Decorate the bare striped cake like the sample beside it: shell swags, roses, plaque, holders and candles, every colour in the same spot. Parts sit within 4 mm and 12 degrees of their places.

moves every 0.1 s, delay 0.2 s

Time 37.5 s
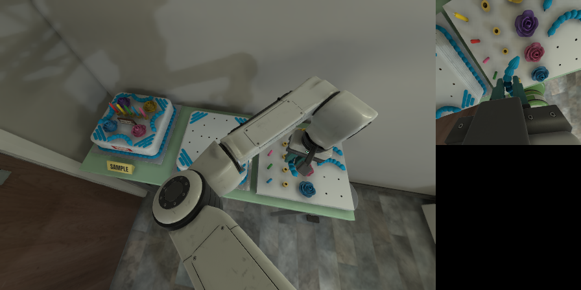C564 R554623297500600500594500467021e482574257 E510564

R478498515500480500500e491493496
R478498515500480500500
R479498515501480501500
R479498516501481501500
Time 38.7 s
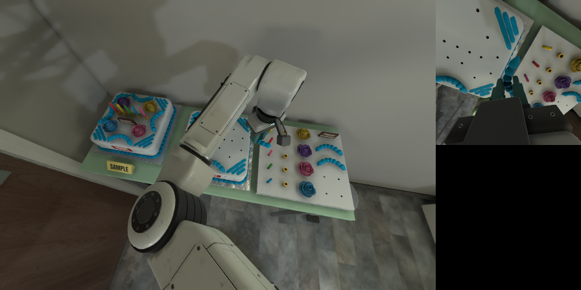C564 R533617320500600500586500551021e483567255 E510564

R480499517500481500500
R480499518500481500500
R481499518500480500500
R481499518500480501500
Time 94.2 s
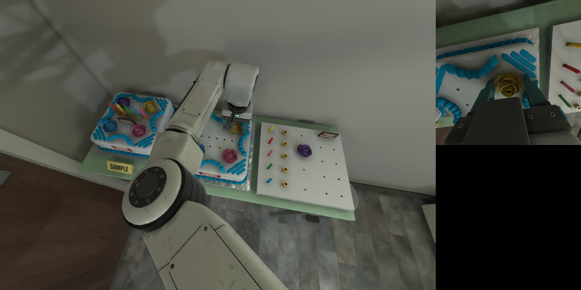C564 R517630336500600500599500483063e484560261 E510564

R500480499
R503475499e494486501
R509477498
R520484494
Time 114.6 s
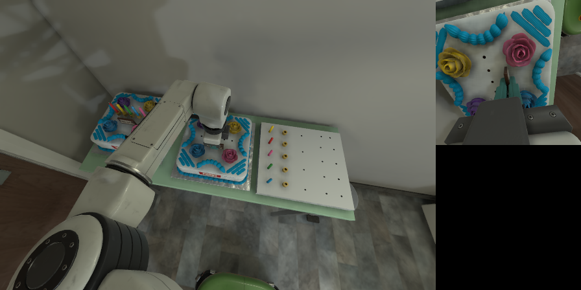C564 R493632314500600500481500402017e460557240 E510564

R500498500
R500496500
R500490500
R500482500
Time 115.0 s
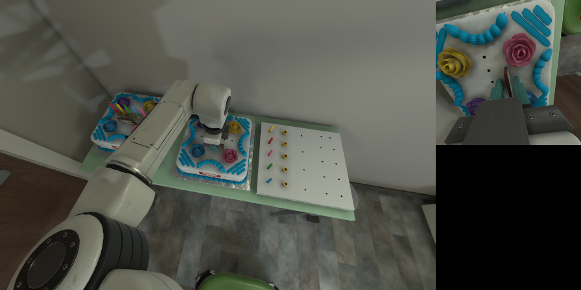C564 R499628316500600500483500401025e467553242 E510564

R504479498e496487500
R512482493e496489499
R524487487e498494500
R536492482e500500501
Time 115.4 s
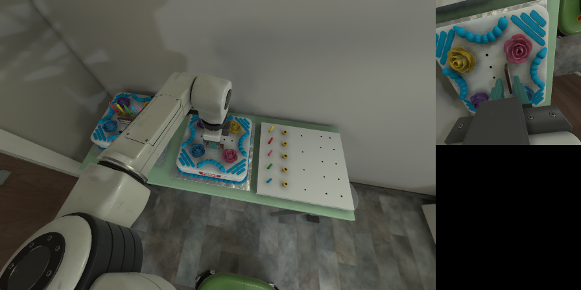C564 R495624313500600500481500402025e458552240 E510564

R545496478e503504504
R549500475e506507507
R550502474e508509509
R551504474e510511512
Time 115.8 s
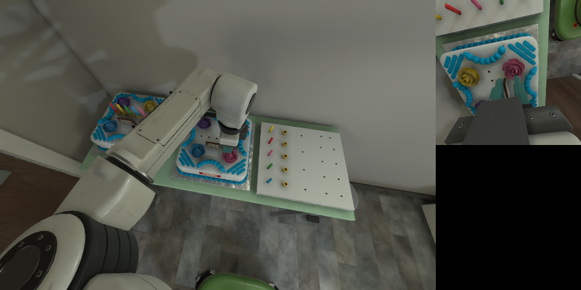C564 R515618308500600500483500401025e466550243 E510564

R551506474e513513515
R550508474e516514517
R549510475
R549513475
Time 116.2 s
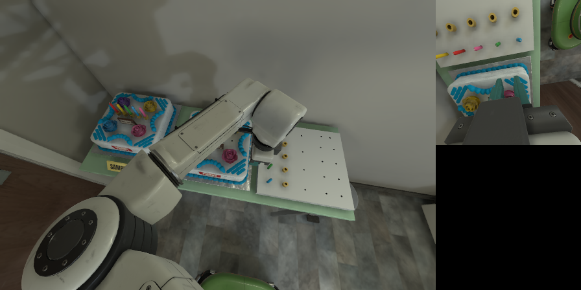C564 R536620297500600500483500401025e472555249 E510564

R547517476
R542521479
R531522484
R517521491
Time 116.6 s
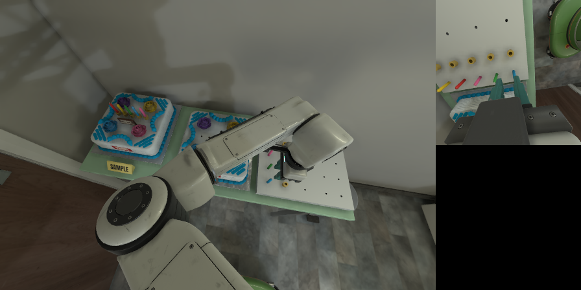C564 R550630284500600500481500402025e475567255 E510564

R506516496
R501509499
hold
hold
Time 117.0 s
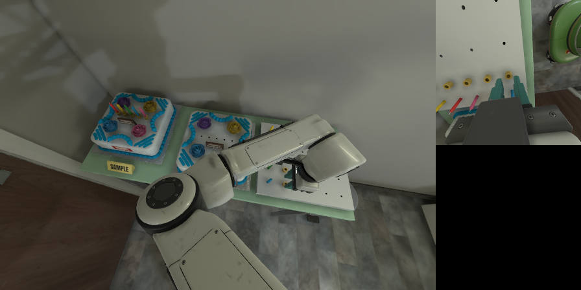C564 R557638280499600500481500402025e479572255 E510564

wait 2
R500505500
R500511499
R500517499
R500518500
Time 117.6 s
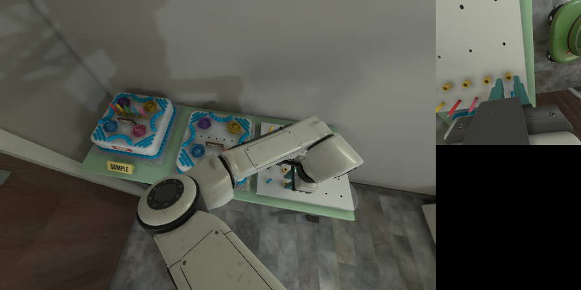C564 R557640280500600500481500402025e479573254 E510564

R500513500
R500506500
hold
hold
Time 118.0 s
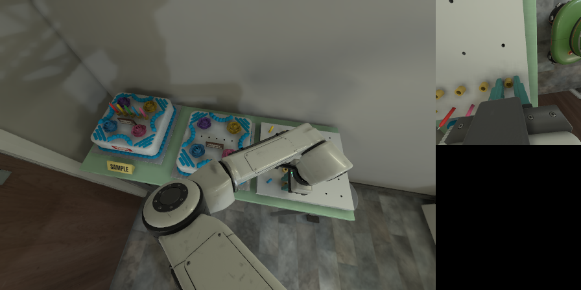C564 R557646280500600500481500402025e479575253 E510564

hold
R500499500500500500497
R500499500500500500496
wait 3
R500500500500500500497
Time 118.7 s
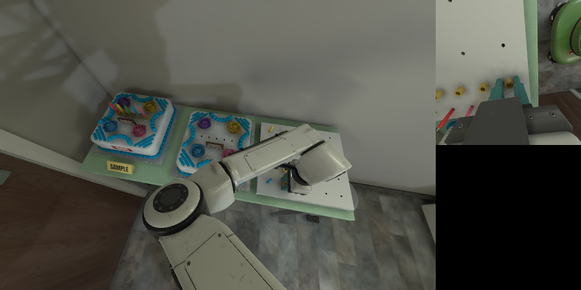C564 R557646280500600500481500402021e479575253 E510564

hold
R500500499500500500497
hold
hold
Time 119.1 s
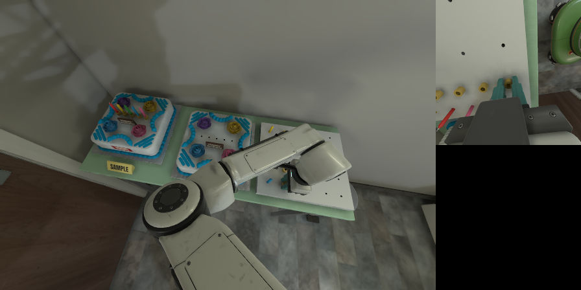C564 R557646280500600500481500402018e479575253 E510564

R500497500
R500492500
R500485500
R500479500
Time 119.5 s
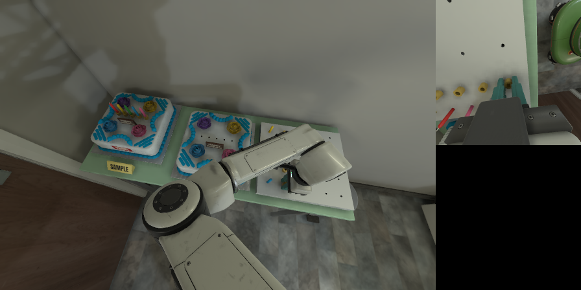C564 R557645280500600500481500402018e479574254 E510564

R495472505
R485465513
R475464521
R467468527
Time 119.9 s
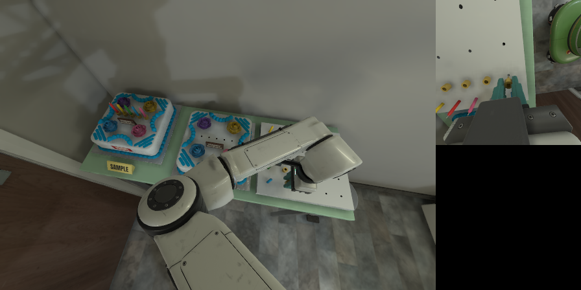C564 R555635282500600500481500402018e476569255 E510564

R462474531
R459480534e482477492
R458485535e485479493
R457488536e488483494
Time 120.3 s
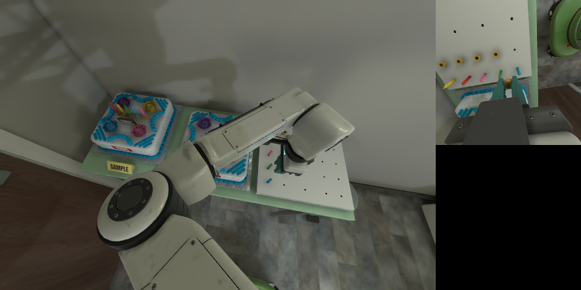C564 R542623293500600500481500402018e469559252 E510564

R457492536e491487495
R456495536e494490497
R459500533e497493499
R464506529
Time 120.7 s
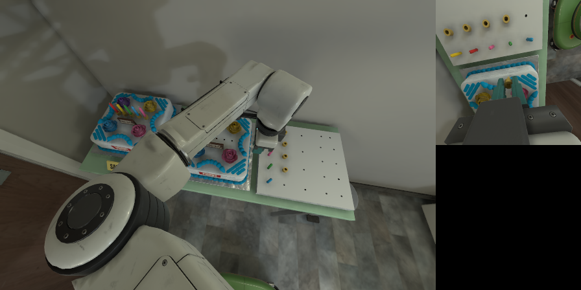C564 R529615312500600500483500401018e472549253 E510564

R474510522
R486514513
R494512505
R499507501
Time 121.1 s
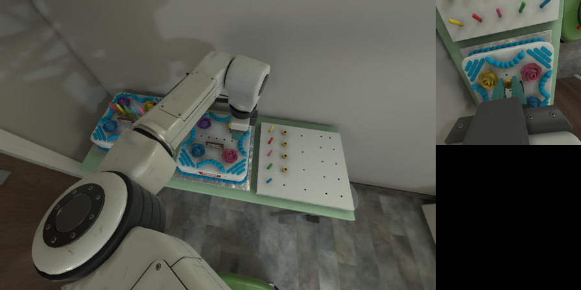C564 R510621320500600500481500402018e466553251 E510564

R500502500
hold
hold
hold
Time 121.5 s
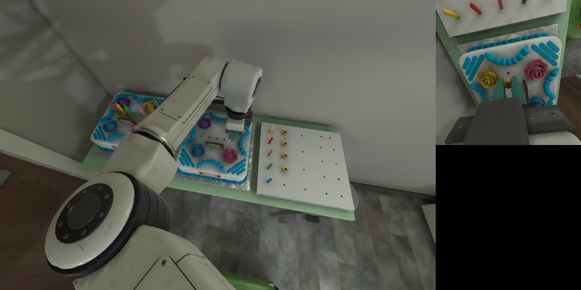C564 R515620323500600500483500401018e473551253 E510564

R500505500
R500510500
R501513499
R501513499
R500513500
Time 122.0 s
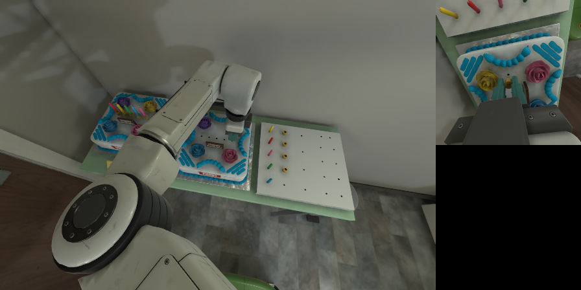C564 R515623323500600500483500401018e473552253 E510564

R500512500
R500510500
R500509500
hold
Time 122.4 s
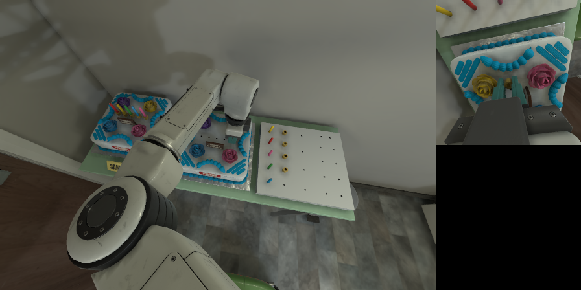C564 R515629323500600500483500401018e474556253 E510564

R500502500
R500501500500500500496
R500500499500500500508
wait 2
R500500500
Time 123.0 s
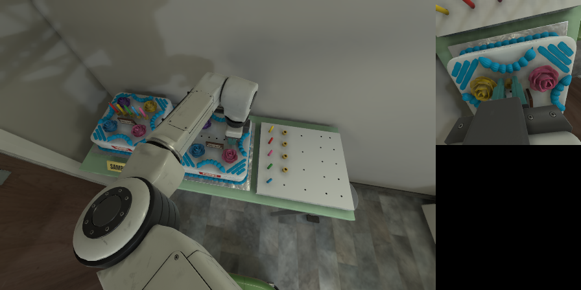C564 R510634320500600500481500402018e468560251 E510564

hold
hold
R500500500500500500510
R500500500500500500507
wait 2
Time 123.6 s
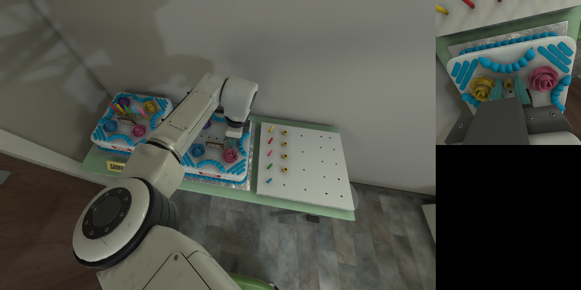C564 R515630323500600500483500401028e475556253 E510564

R501498500
R500496500
R500490500e497492501
R500482500e495488500
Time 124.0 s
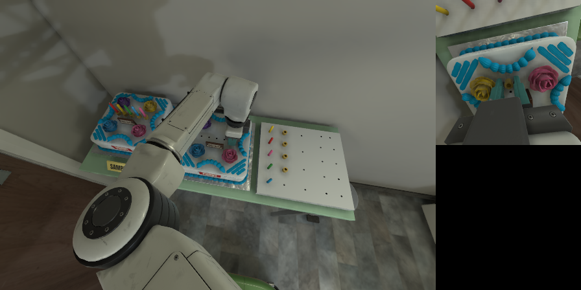C564 R515630323500600500483500401025e475556253 E510564

R503477499e496487501
R506477498
R517482496
R531488493
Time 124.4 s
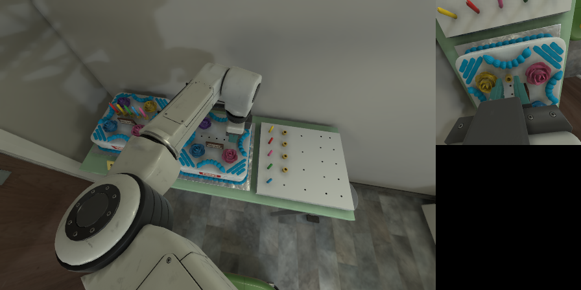C564 R511625320500600500481500402025e466555251 E510564

R543495490
R549502488e514505516
R551507487e518507518
R552510488e521510519
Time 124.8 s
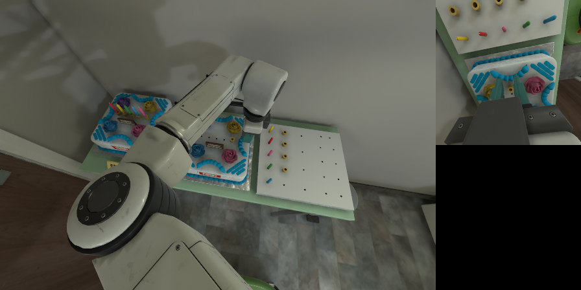C564 R527623316500600500481500402025e470556256 E510564

R552512488e525513519
R552516487e527514519
R548518488
R542520490
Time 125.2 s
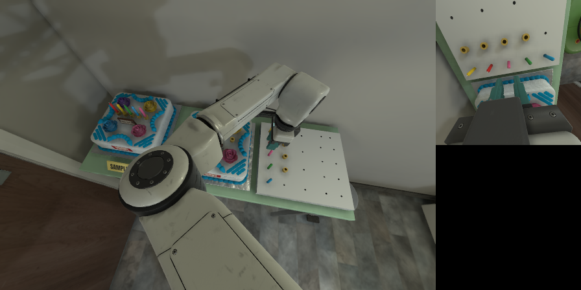C564 R548628311500600500481500402025e481560264 E510564

R530520493
R518519495
R507514498
R502507500
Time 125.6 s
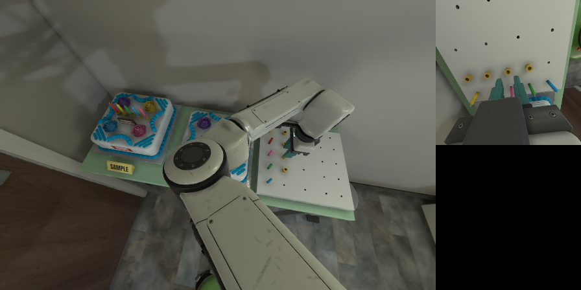C564 R561636307500600500481500402025e490566268 E510564

hold
hold
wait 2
R500505500
R500511499
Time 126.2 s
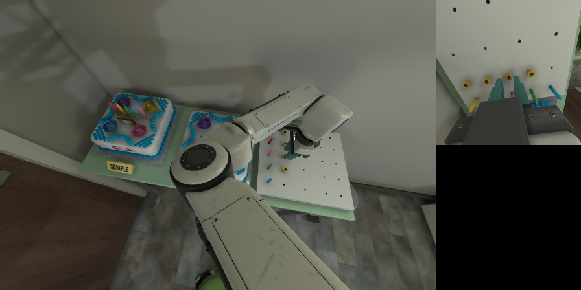C564 R562638307500600500481500402025e490567268 E510564

R500517499
R500518500
R500513500
R500506500
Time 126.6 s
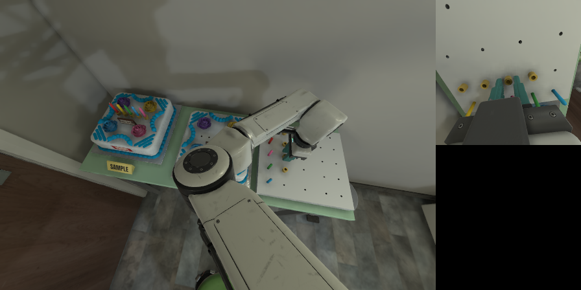C564 R562644307500600500481500402025e491570267 E510564

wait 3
R500499499500500500497
hold
R500500500
hold
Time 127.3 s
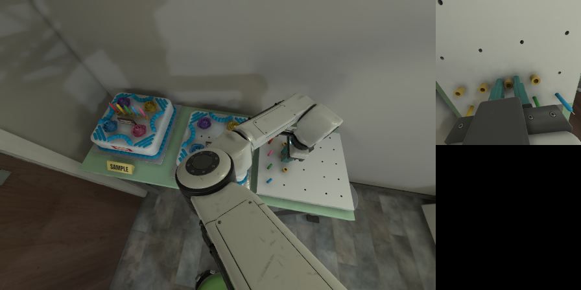C564 R562646307500600500481500402025e492571267 E510564

R500500500500500500497
hold
R500499500500500500497
hold
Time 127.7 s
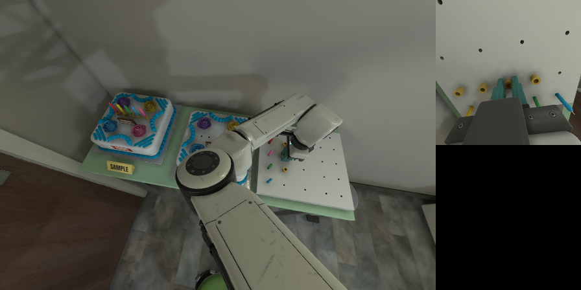C564 R562646307500600500481500402018e492571267 E510564

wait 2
R500497500
R500492499
R500485499
R500478500e494487504
R494470502
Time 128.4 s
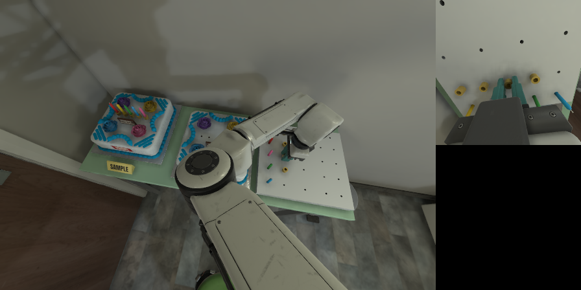C564 R562644307500600500481500402018e491570267 E510564

R485462504
R472460506
R461464509
R453472511
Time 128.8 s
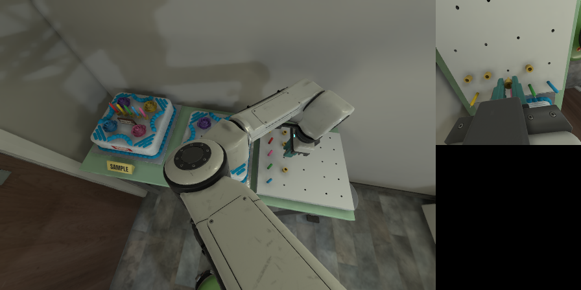C564 R558630308500600500481500402018e485562267 E510564

R449480512e471482481
R446486512e472484479
R444491512e475487478
R444495513e479491479
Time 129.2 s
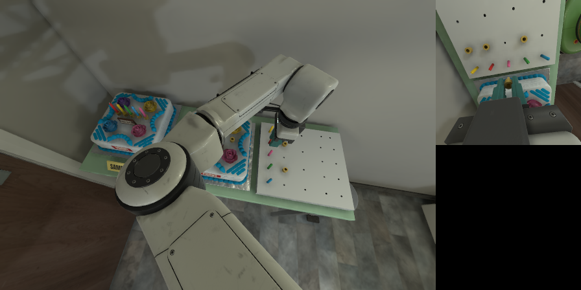C564 R538620313500600500481500402018e473555260 E510564

R444499513e483494481
R448503512e486497483
R454507510e490499486
R466511508
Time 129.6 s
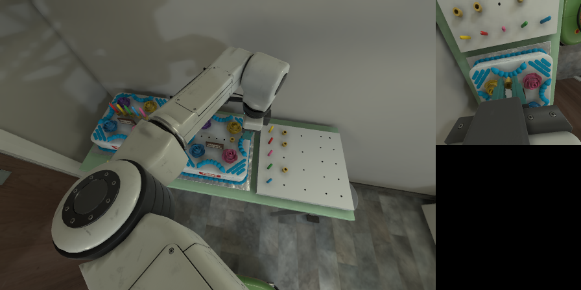C564 R515618319500600500481500402018e465552252 E510564

R480514505
R492512502
R498506500
hold
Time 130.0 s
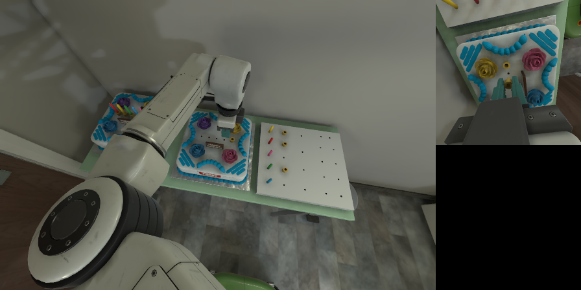C564 R503623322500600500481500402018e464554249 E510564

R500500500
hold
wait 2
R500505500
R500510500
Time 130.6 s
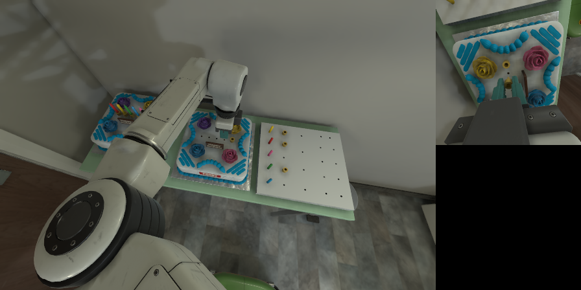C564 R502624322500600500481500402018e464554249 E510564

R501513499
R500513500
R500513500
R500512500
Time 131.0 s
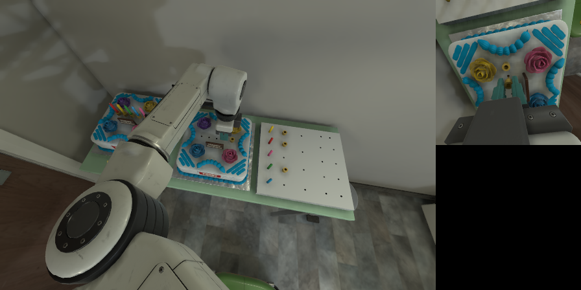C564 R503629322500600500481500402018e465557249 E510564

R500510500
R500509500
hold
hold
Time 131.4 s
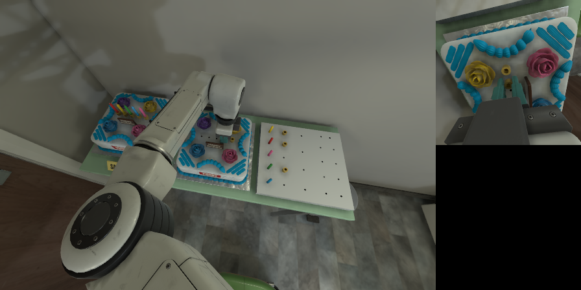C564 R502634322500600500481500402018e466559249 E510564

R500500500
hold
hold
R500500500500500500506
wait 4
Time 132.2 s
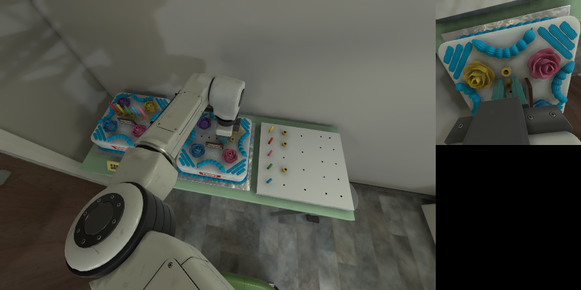C564 R502634322500600500481500402022e467560249 E510564

hold
R500498499
R500497499
R500491500
R500483500e496490501
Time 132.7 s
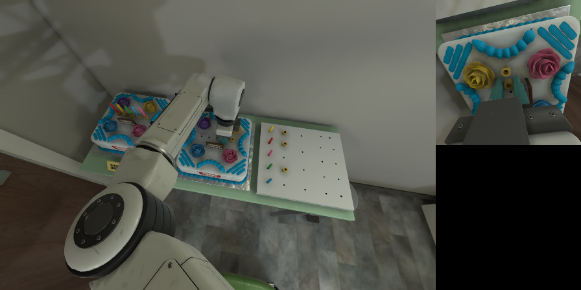C564 R502634322500600500481500402024e466559249 E510564

R502477499e495487501
R505476497e495487500
R515481493e497491500
R527487487e499496501
